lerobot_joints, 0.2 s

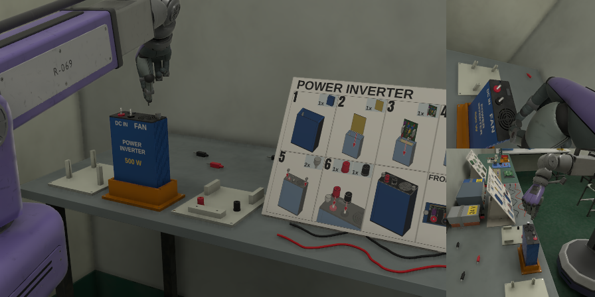R joints 11 98 118 23 -69 -40, 725 -48 253, 0 -1 -100, 89 45 0, 0, tips 16 38 121, 16 62 122, 7 33 75, -8 29 69, -17 31 61. Torso joints 628. Base. Camera -546 -453 535, 94 18 -29, 18 -98 -2
{"j1.pos": 10.8, "j2.pos": 98.1, "j3.pos": 117.6, "j4.pos": 22.9, "j5.pos": -68.7, "j6.pos": -40.4, "grip.pos": 0, "thumb_x.pos": 15.5, "thumb_y.pos": 38.0, "thumb_z.pos": 121.3, "index_x.pos": 15.8, "index_y.pos": 62.1, "index_z.pos": 122.1, "middle_x.pos": 6.7, "middle_y.pos": 33.2, "middle_z.pos": 75.3, "ring_x.pos": -7.9, "ring_y.pos": 29.3, "ring_z.pos": 68.5, "little_x.pos": -16.9, "little_y.pos": 30.8, "little_z.pos": 60.8, "t1.pos": 628.0, "forward.pos": 0.0, "left.pos": 0.0, "turn_left.pos": 0.0}

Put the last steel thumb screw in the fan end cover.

{"j1.pos": 6.5, "j2.pos": 98.1, "j3.pos": 117.9, "j4.pos": 15.4, "j5.pos": -64.1, "j6.pos": -26.4, "grip.pos": 0, "thumb_x.pos": 16.2, "thumb_y.pos": 43.1, "thumb_z.pos": 119.5, "index_x.pos": 16.9, "index_y.pos": 57.6, "index_z.pos": 121.2, "middle_x.pos": 6.6, "middle_y.pos": 33.1, "middle_z.pos": 75.0, "ring_x.pos": -8.1, "ring_y.pos": 29.3, "ring_z.pos": 66.6, "little_x.pos": -16.3, "little_y.pos": 30.9, "little_z.pos": 61.7, "t1.pos": 628.0, "forward.pos": 0.0, "left.pos": 0.0, "turn_left.pos": 0.0}
